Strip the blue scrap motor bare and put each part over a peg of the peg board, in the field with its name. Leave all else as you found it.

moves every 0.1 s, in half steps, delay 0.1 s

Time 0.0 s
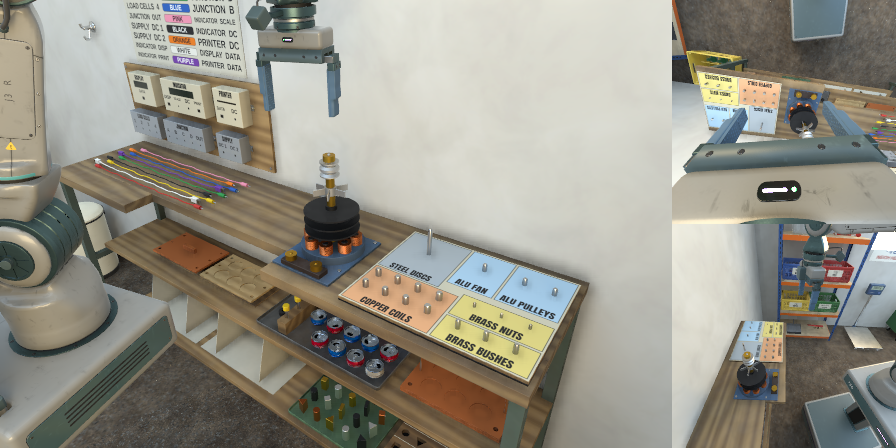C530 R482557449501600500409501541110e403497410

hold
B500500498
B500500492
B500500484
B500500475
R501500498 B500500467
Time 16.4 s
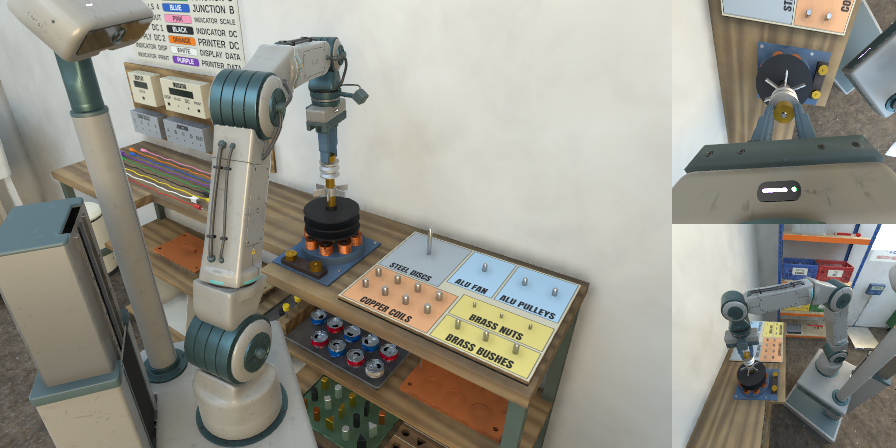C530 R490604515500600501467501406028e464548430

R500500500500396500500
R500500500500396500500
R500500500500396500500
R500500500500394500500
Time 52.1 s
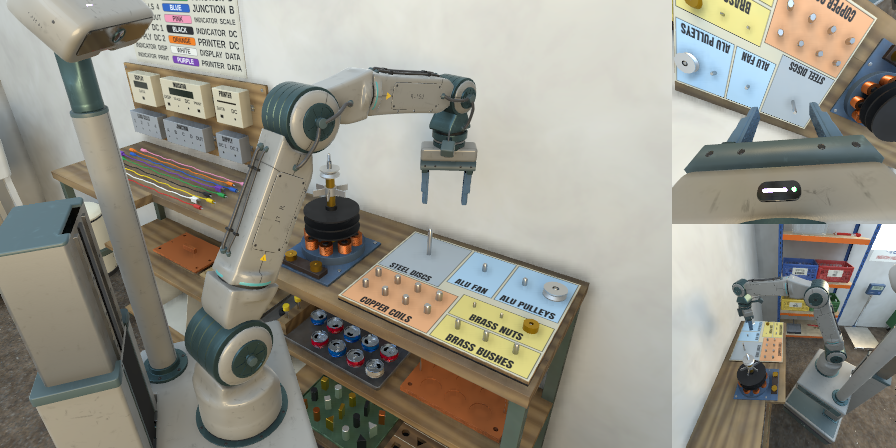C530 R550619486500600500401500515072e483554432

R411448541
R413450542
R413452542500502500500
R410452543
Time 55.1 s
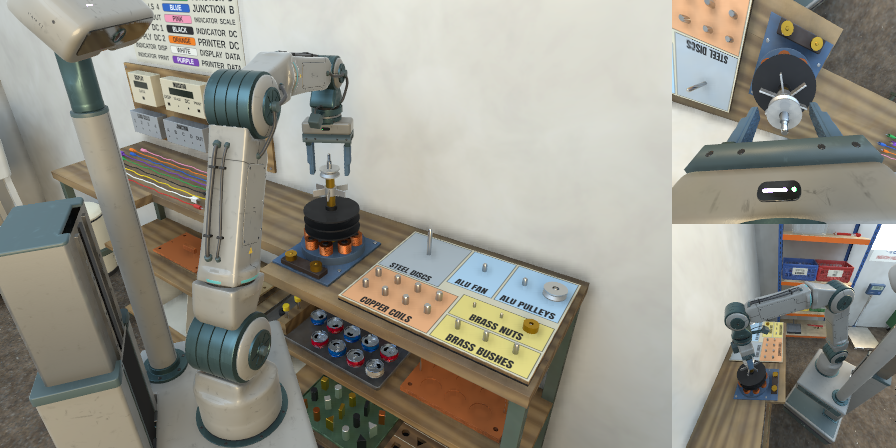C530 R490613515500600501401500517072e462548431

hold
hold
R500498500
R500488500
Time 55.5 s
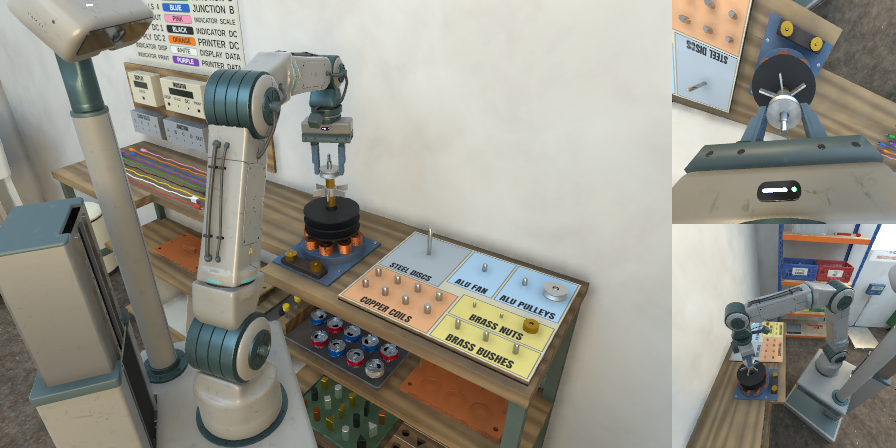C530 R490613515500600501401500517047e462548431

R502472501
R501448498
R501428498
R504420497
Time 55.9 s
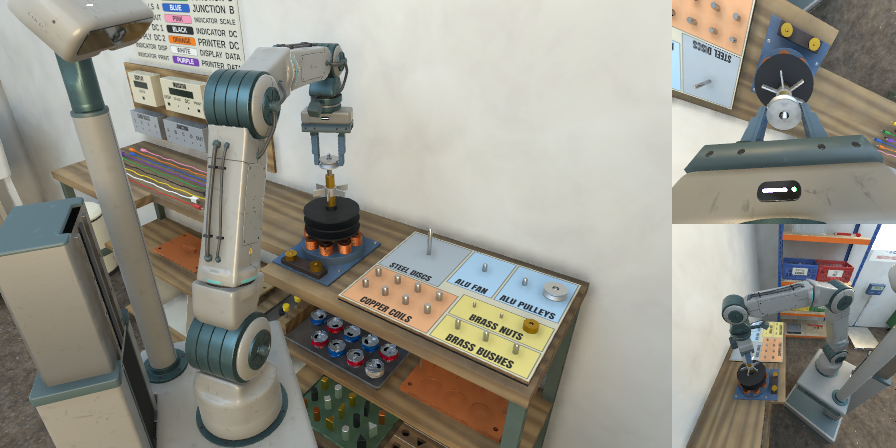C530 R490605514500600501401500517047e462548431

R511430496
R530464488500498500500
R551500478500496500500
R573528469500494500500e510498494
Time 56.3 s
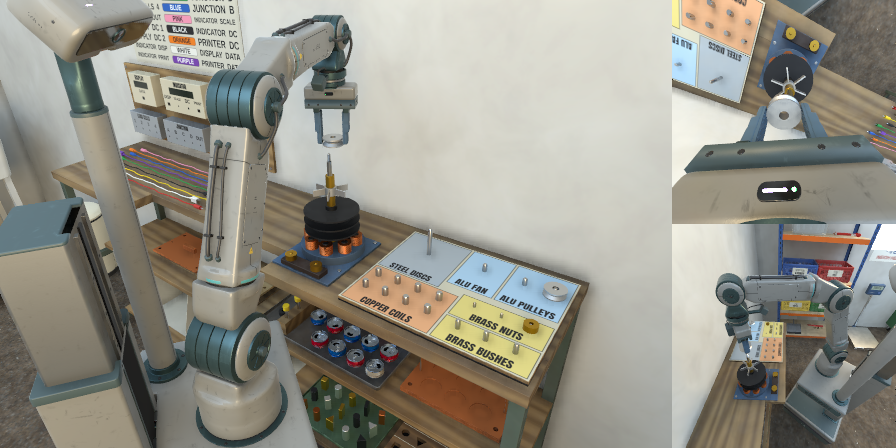C530 R496595512500600501401500515047e463549431

R585540464500492500500
R588546461500492500500
R591546460500494500500
R588546461500494500500
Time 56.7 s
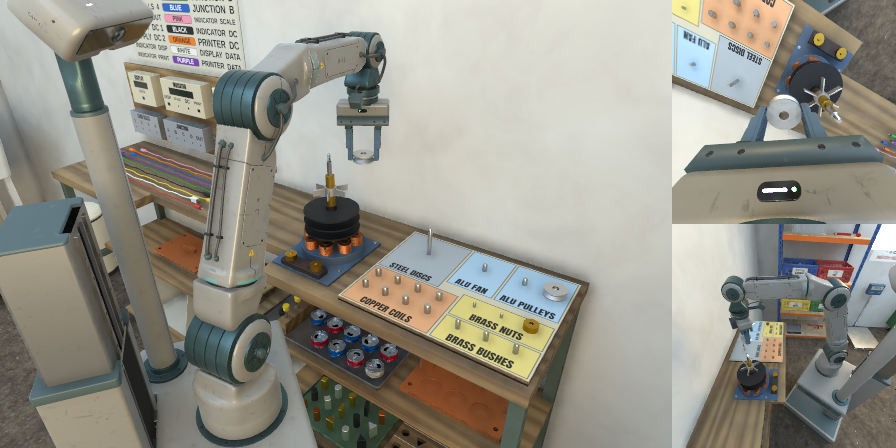C530 R512603505500600501401500511047e466549430

R588546461500492500500
R588544461500492500500
R590544462500494500500
R590546462498494499500
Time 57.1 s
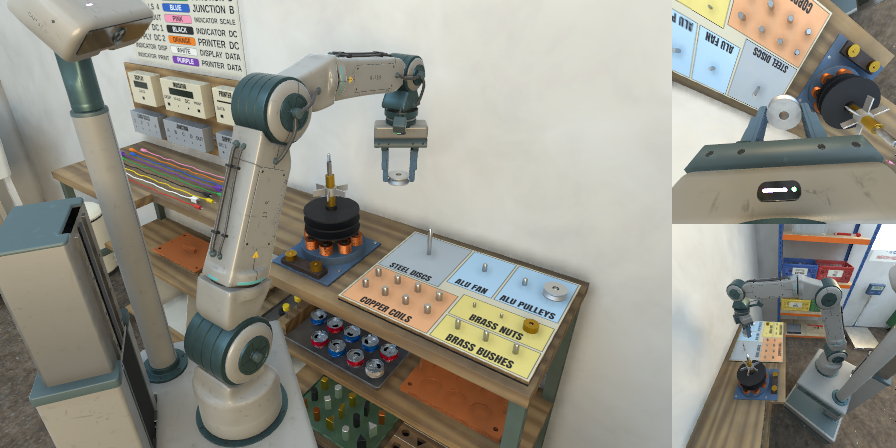C530 R531613497499600501400499505047e473550430

R590546462499492497500
R587544463501492498500
R587544463500494500500
R588546461500494500500
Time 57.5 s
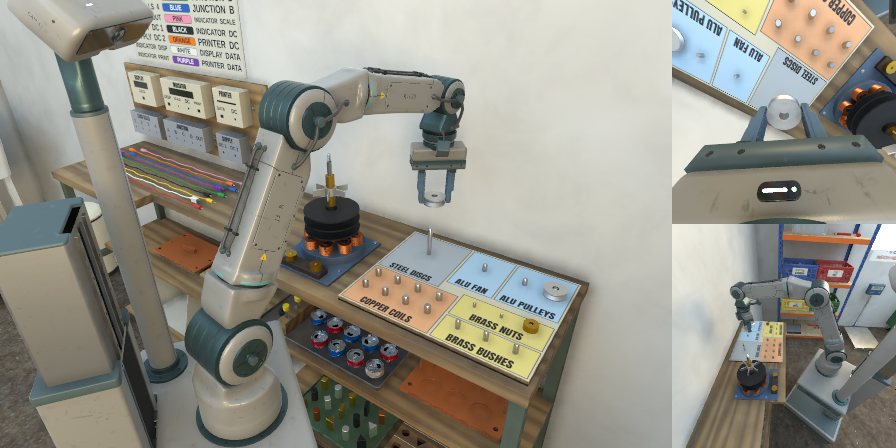C530 R550622489500600500400500500047e482554433

R590546462501492498500
R588546461501492498500
R588546461500492500500
R590546462500494500500
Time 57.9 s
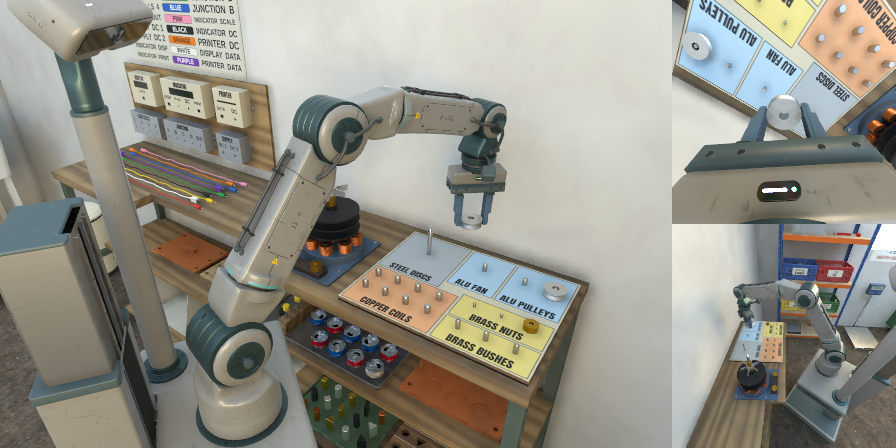C530 R570633480500600500400500494047e494560434

R590546462500494500500
R587548463499492497500
R582550465499492497500
R565554472
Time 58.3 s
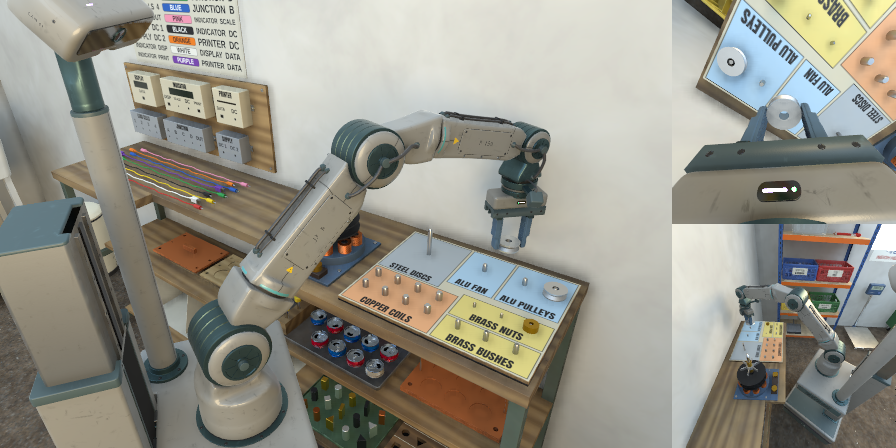C530 R589643472500600500401500489047e509571435

R548558479500496500500e538544505
R526548488
R511532496
R500514500
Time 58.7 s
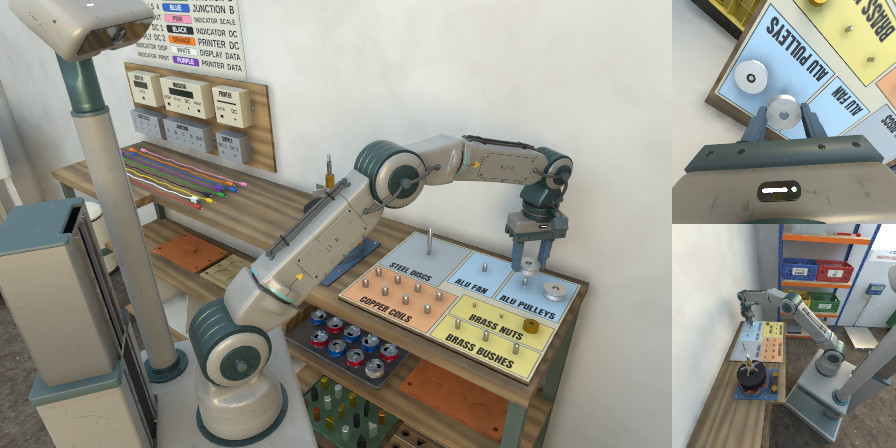C530 R598654468500600500401500486047e517580435

hold
hold
hold
R500508500
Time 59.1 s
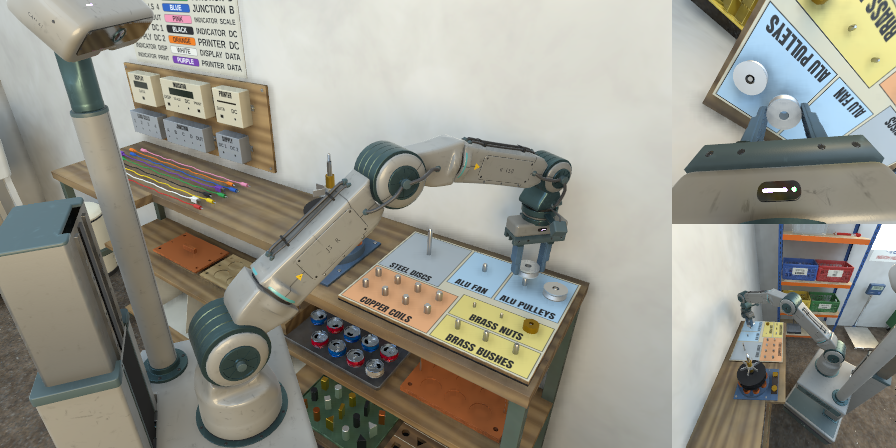C530 R598655468500600500401500487047e518581435

R500518500
R500528500
R498530499
R498528499
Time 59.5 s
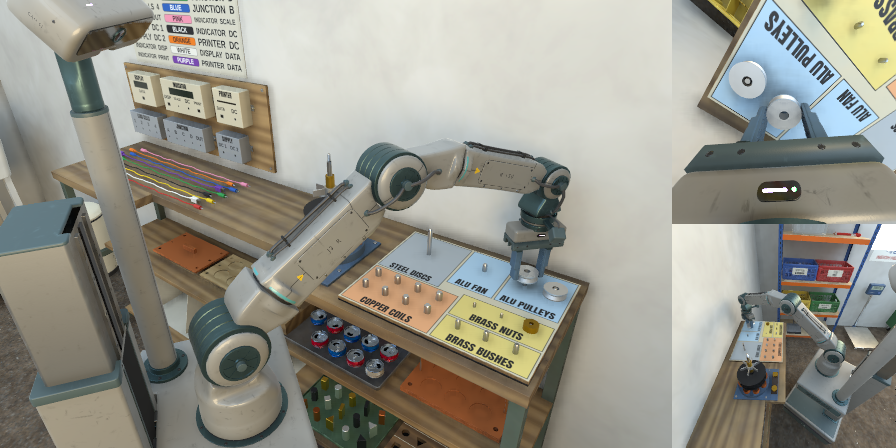C530 R598659468500600500401500487047e518582436

R500520500500500500511
R500512500
hold
hold
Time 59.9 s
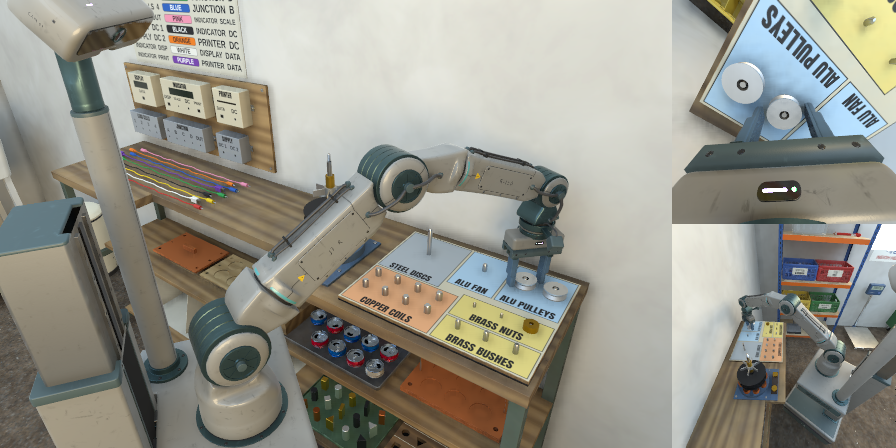C530 R597663468500600500401500487058e519583436

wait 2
R500486500
R499470502
R489450504503500499500
R476436508506498501490
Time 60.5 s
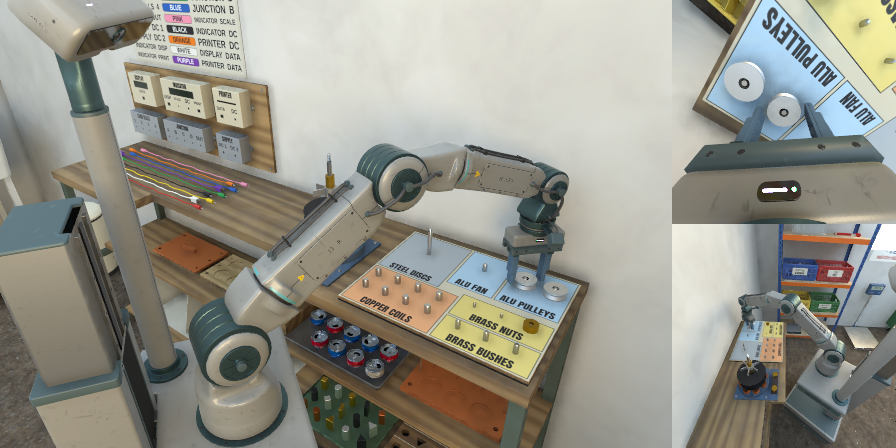C530 R597659469500600500401500487058e517580435

R446438518511498501500
R420450527514496503500
R403454535518496504500
R403454535519496503500
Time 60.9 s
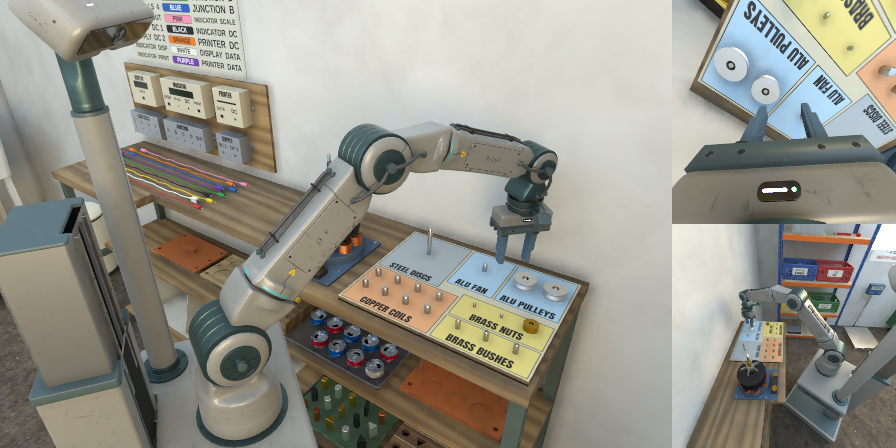C530 R587648472499600507401500485048e509571432

R403456535521496503500
R400454535520494505500
R401454534518494504500
R400454535518496504500
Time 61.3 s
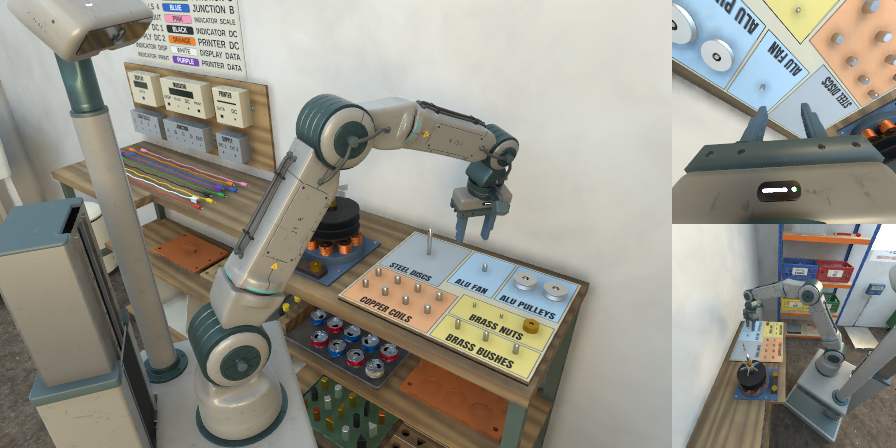C530 R566639480496598521402501481048e495557425

R400454535520496505500
R403456535519494507500
R403456535518494504500
R400454535518496504500
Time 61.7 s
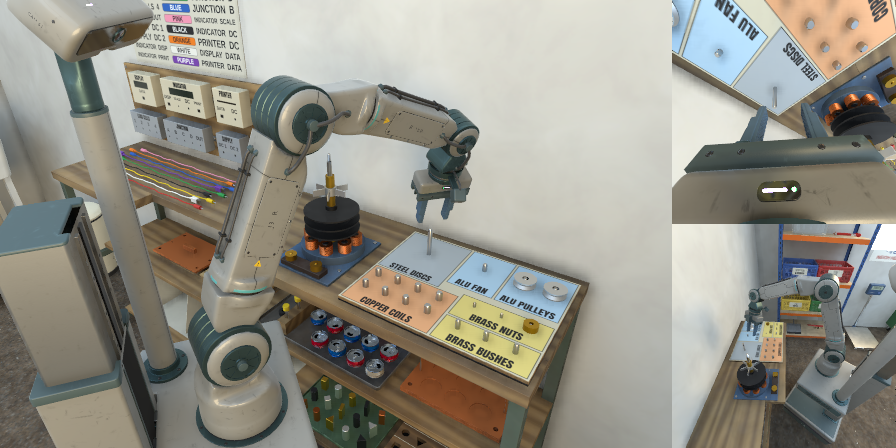C530 R544629487493594534402500478048e480549419

R398452535520496505500
R401454534519494507500
R403454535519494507500
R401454534519496507500
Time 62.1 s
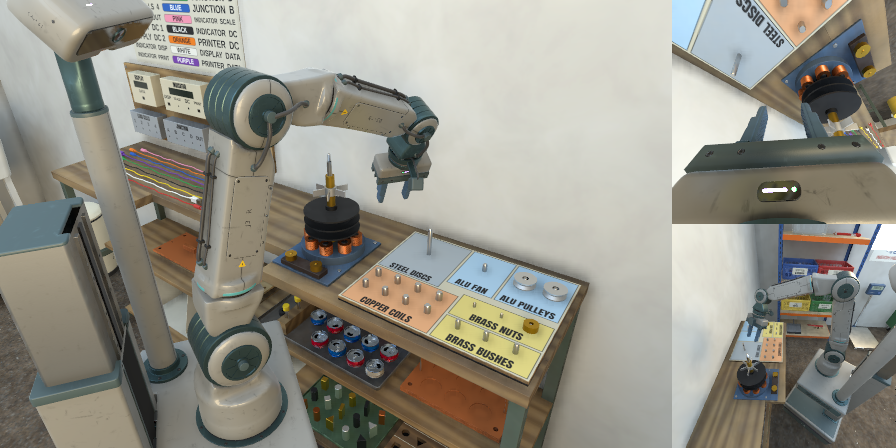C530 R523619495488588546403500475048e466544412

R401454534519496507500
R402458536517494506500
R415478541515496505500
R431500544512496504500
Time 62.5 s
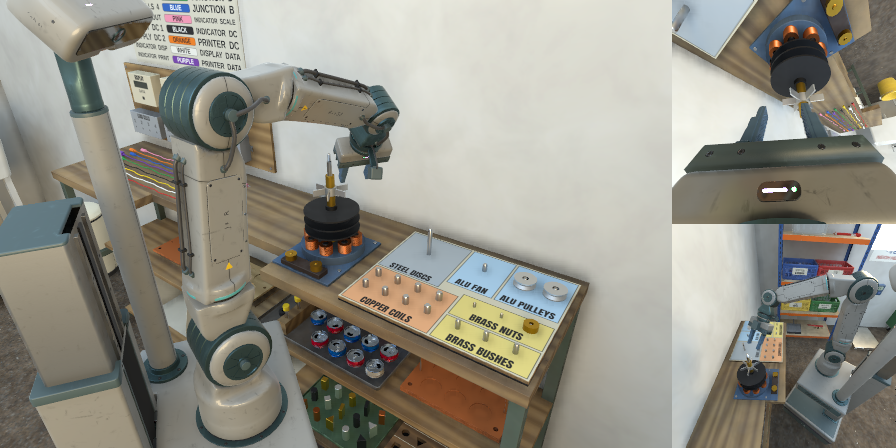C530 R501610503483580557404500471048e454543406

R458514535
R481518524
R494512513502500501500
hold
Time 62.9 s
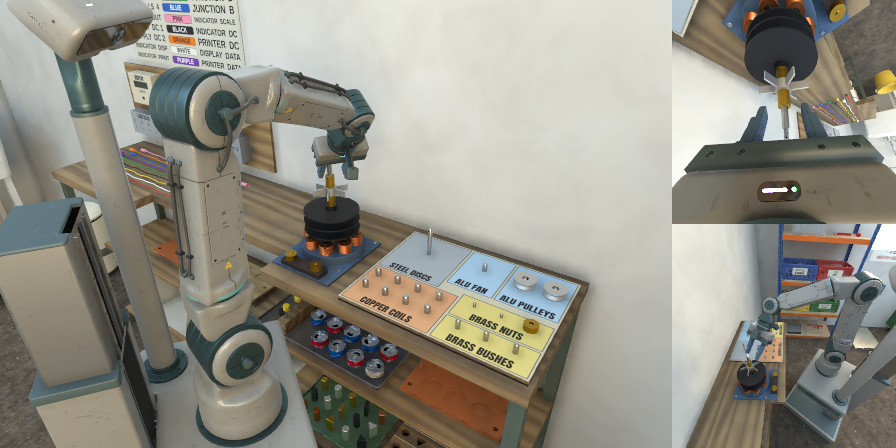C530 R491611510481577561405500469048e453543406

hold
R501500498
hold
hold
R500506504
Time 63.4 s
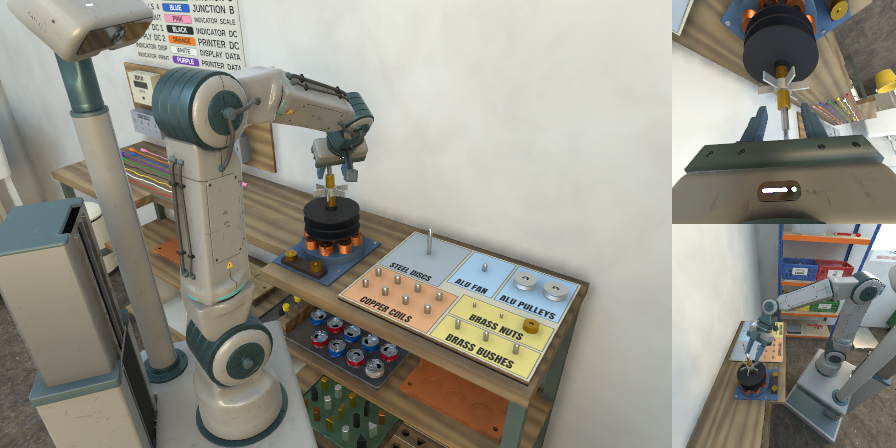C530 R491612511480577561405500470048e453543406

R497514510
R493526519
R493532523
R495528520
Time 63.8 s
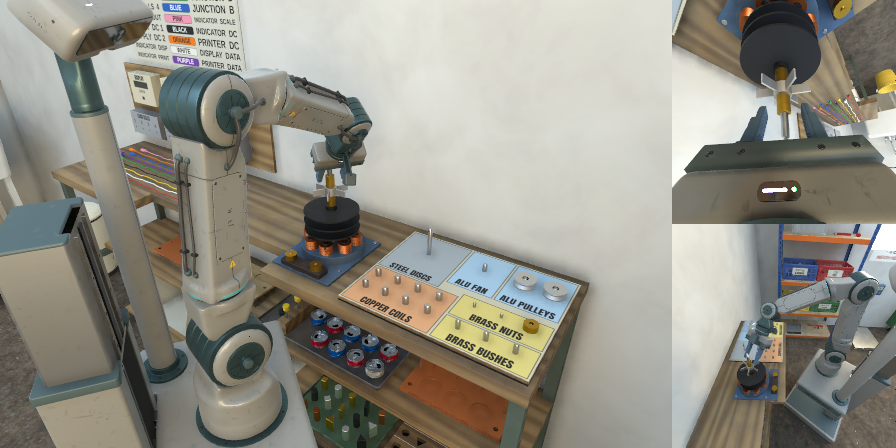C530 R490616513480577561405500469048e455543408

R496518513
R497508505501500498500
hold
R500500500
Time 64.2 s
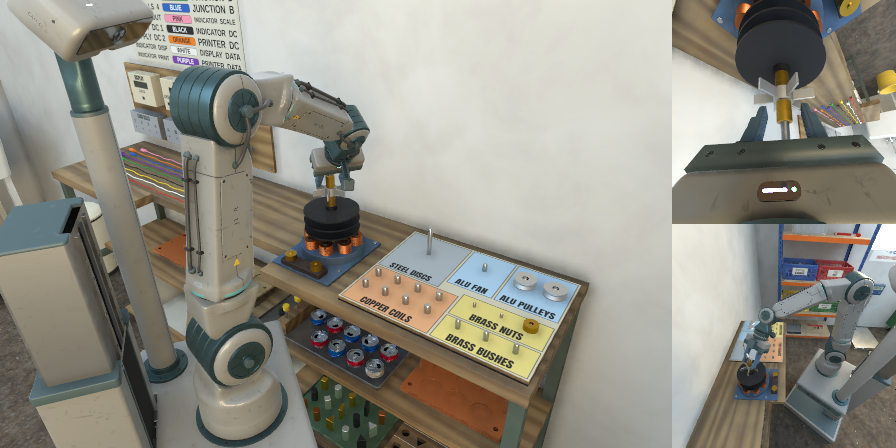C530 R489619516481577561405501469048e458543410

R500500500500500500461
hold
hold
hold
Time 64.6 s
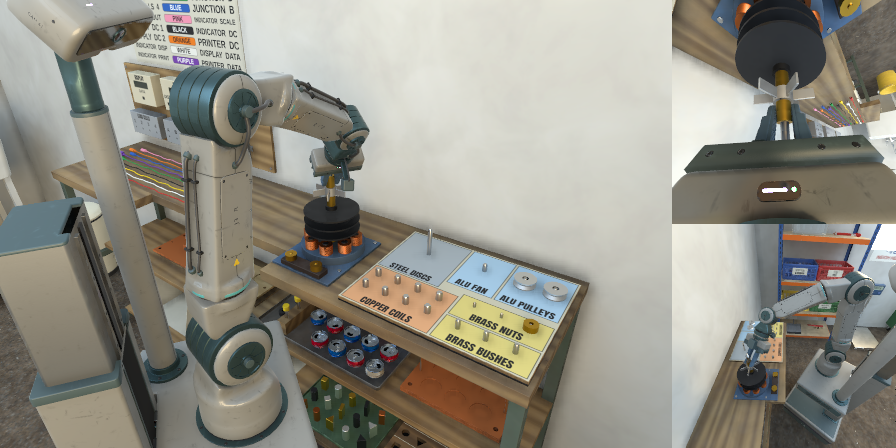C530 R489619516481576561405501469021e458543410

R500498500
R500486500
R500470500
R500444500
R500420500
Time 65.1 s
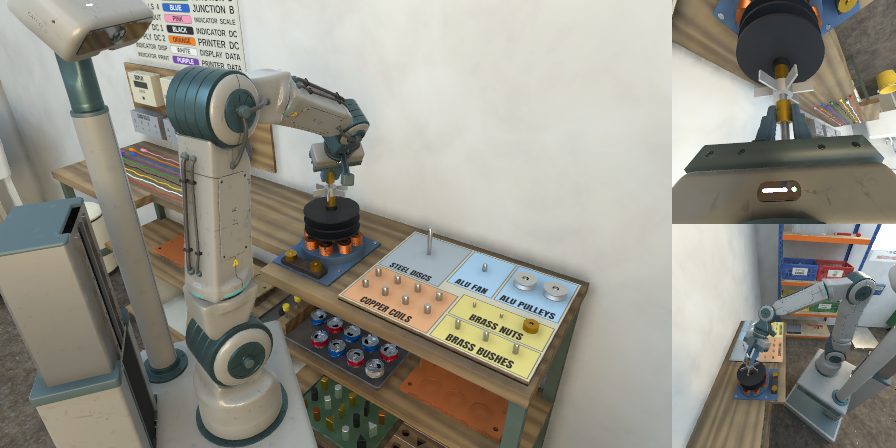C530 R489615516481577561405501469021e457543410

R501406498
R504406497
R510426489
R520454478
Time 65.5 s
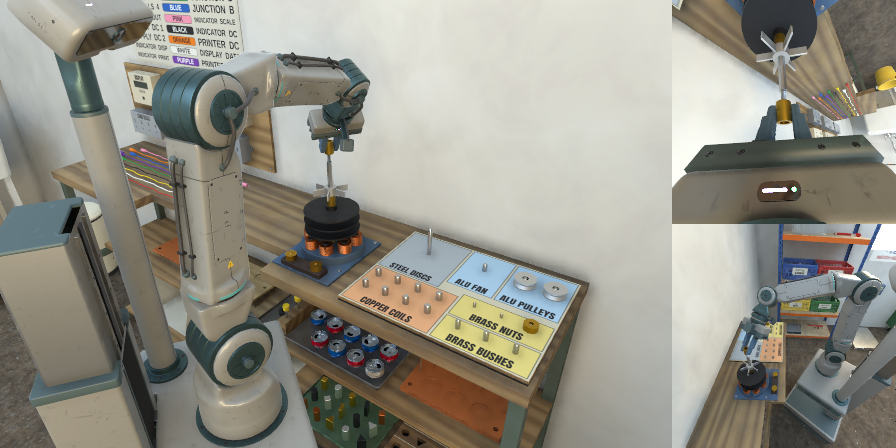C530 R490596515481577561405501469021e453543407

R538490459
R554520440500498500500
R564538429
R567542424500498500500
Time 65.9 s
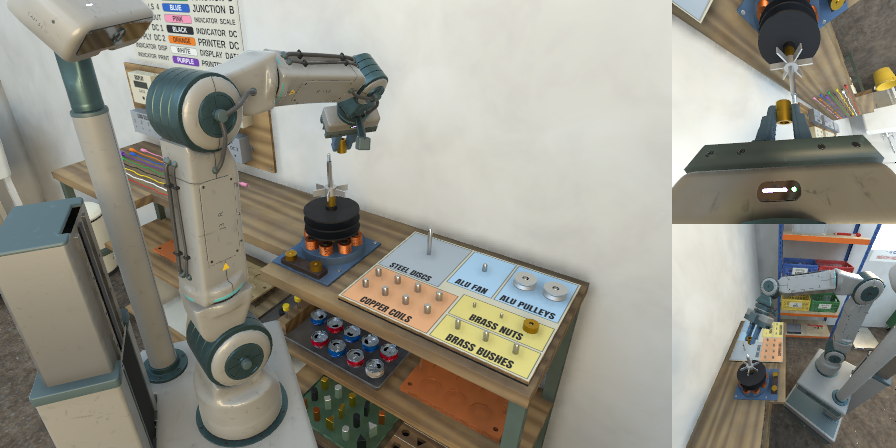C530 R499596505480577561405501469021e452542405

R568544422500498500500
R568544422
R568544425499498502500
R568542425
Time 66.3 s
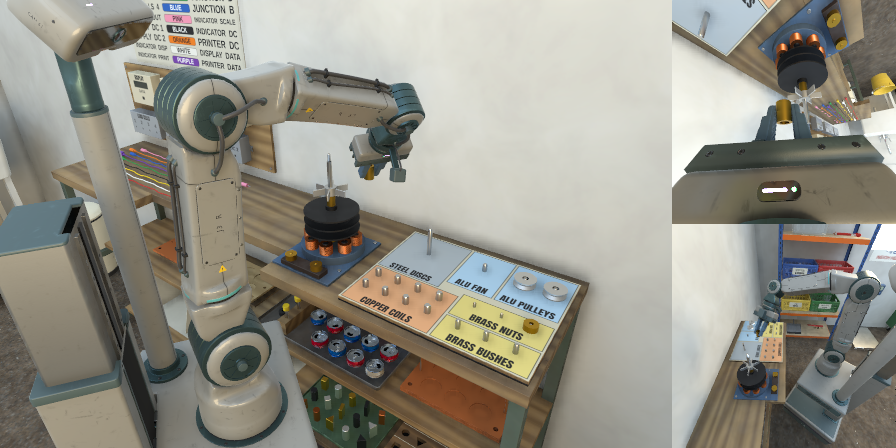C530 R513605489480576561405501468021e454542404

R569542423498498499500
R568542422498498499500
R567544424500498500500
R568544425500498500500
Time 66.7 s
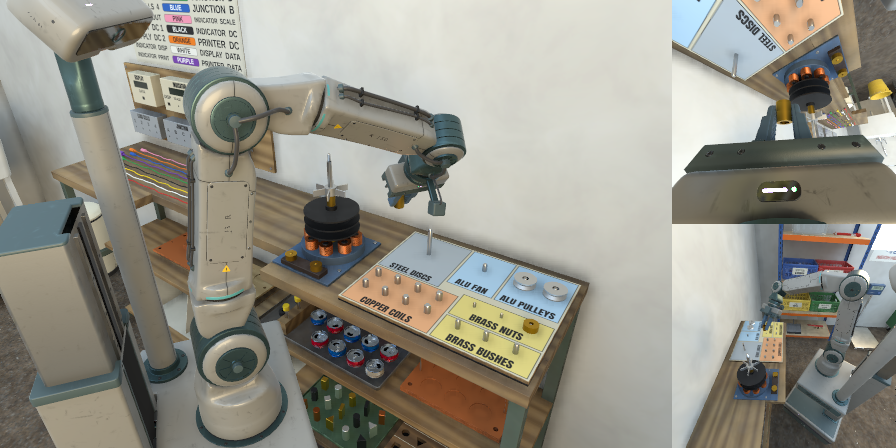C530 R528614472478577561406500466021e462543405

R569542423
R569542423498498499500
R567544424
R567544424500498500500e568522507
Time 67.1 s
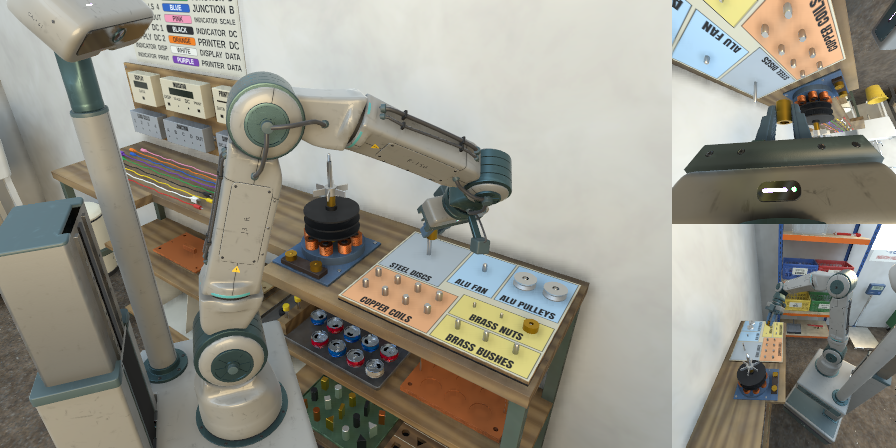C530 R543623456477577560407500465021e474546406

R568542425500498500500
R568542425500498500500
R569544423500498500500
R569544423
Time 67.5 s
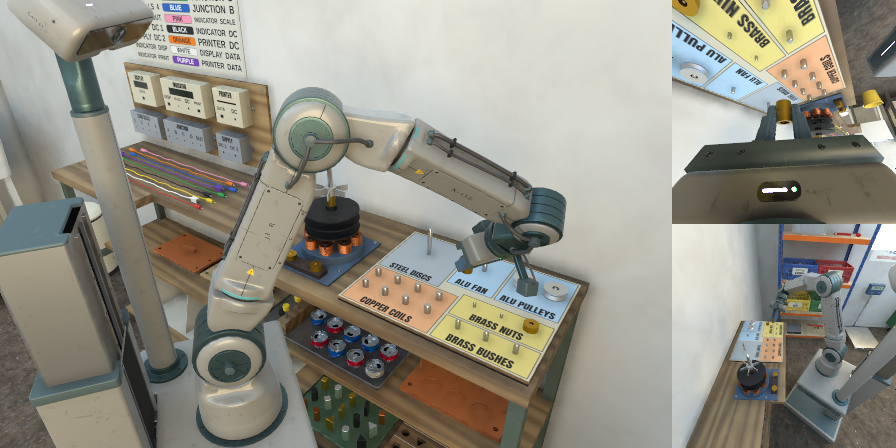C530 R557632439476576560407500463021e489551407

R567544424
R563546426500498500500
R554554440
R539560457
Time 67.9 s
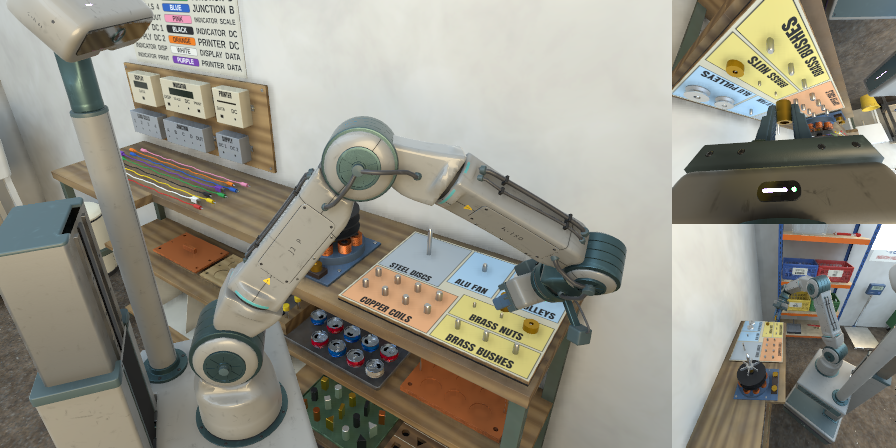C530 R571642423475576560408500462021e505560403

R520548477
R507534490
R501518498
hold
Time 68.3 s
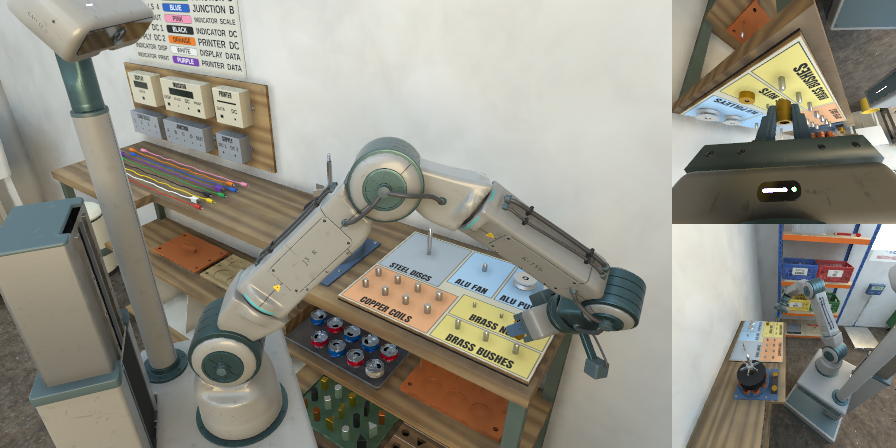C530 R575652419475576560408500462021e514567400

hold
hold
R501510498
R502522496e510510507
R501532498
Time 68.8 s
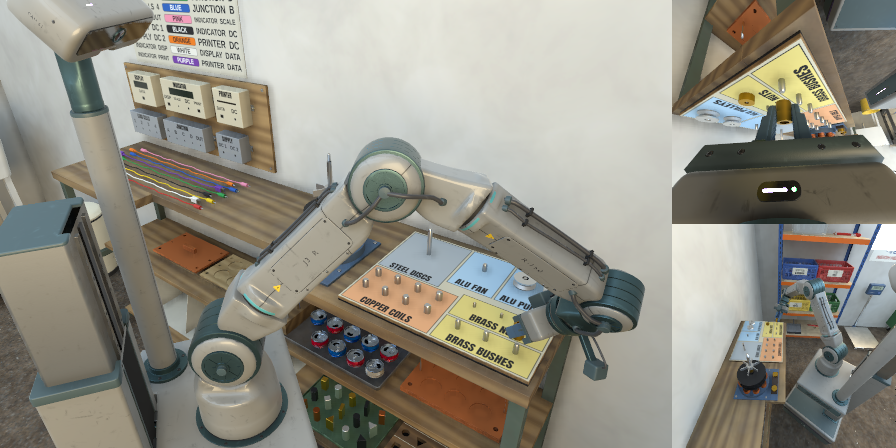C530 R575653419475576560408500462021e514567400

R500534500
R500532500
R501528498498500499513
R500516500
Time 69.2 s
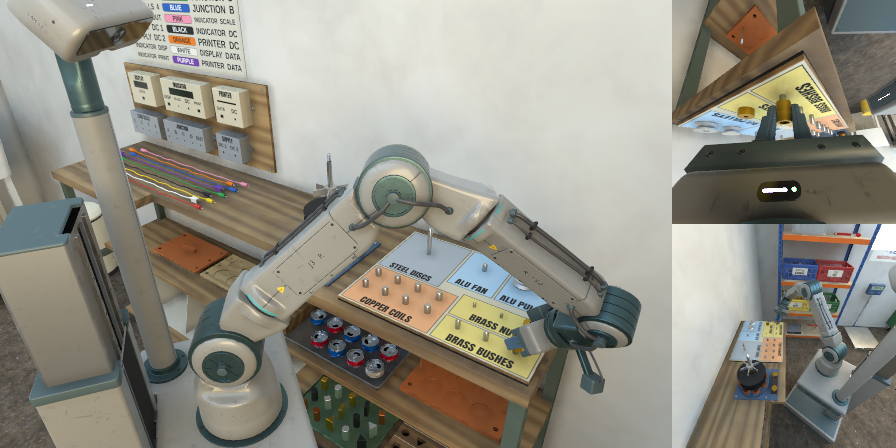C530 R576660418475576560408500462021e517570401

hold
hold
hold
hold
R501486498
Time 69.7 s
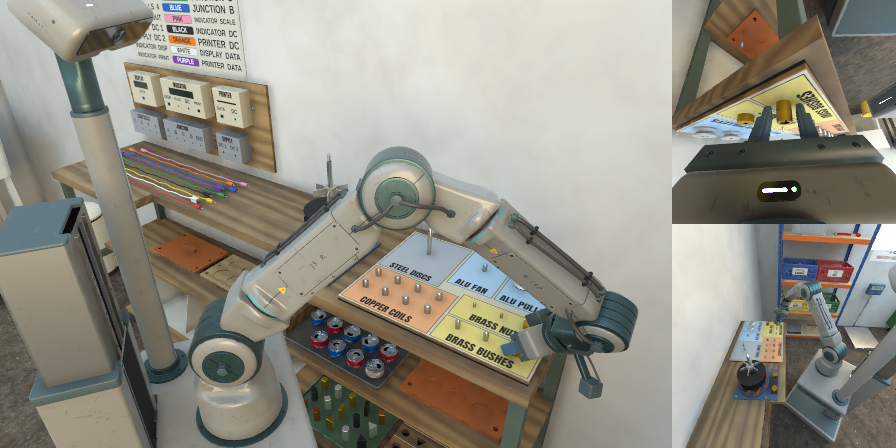C530 R576662418475577559408500462034e517571401

R500470500
R496446503
R490432511500500500540
R471436532500500500540
